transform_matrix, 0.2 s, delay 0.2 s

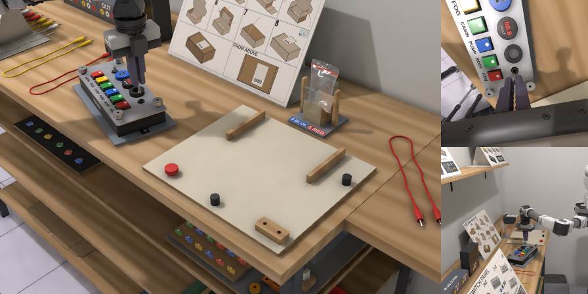R 656 57 108, -1 0 -100, 94 -33 -1, 5. Base. Camera -36 -823 736, 59 54 -60, 66 -75 -4
matrix: 0.330 0.944 -0.013 0.656 0.944 -0.330 0.003 0.057 -0.002 -0.013 -1.000 0.108; gripper: 0.005
base: 0.000 0.000 0.000

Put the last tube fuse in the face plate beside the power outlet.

matrix: 0.330 0.944 -0.012 0.657 0.944 -0.330 0.006 0.056 0.001 -0.013 -1.000 0.103; gripper: 0.006
